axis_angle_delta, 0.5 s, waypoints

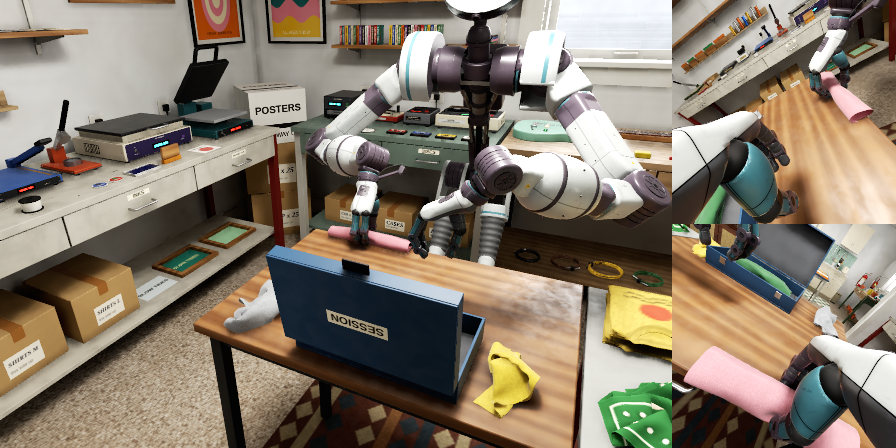R 479 -211 823, 0 6 -100, 100 -1 0, 36, tips 22 27 154, 30 84 155, 6 84 155. L 660 55 922, -1 0 -100, -17 99 0, 40, tips 22 -28 153, 30 -88 155, 6 -89 155. Base. Camera 1655 294 1456, -80 -42 -42, -45 89 -2

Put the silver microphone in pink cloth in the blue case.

right position: 0.0 0.0 0.0; gripper: 1.9; thumb: 0.1 2.0 -0.4; index: 0.0 -1.6 -0.3; middle: 0.0 -1.2 -0.2
left gripper: 4.0; thumb: 0.0 0.1 0.0; index: 0.0 0.0 0.0; middle: 0.0 0.0 0.0
base: 0.0 0.0 0.0
